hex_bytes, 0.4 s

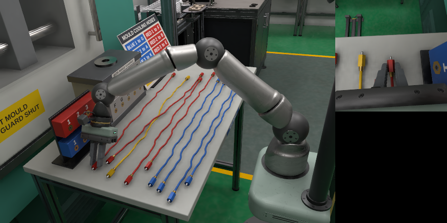R -284 648 772, -18 87 -46, -93 0 36, 16. Base. Camera 664, -4 52 85, 100 8 0

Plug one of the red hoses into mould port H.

9736FC533746803974FFF800800800
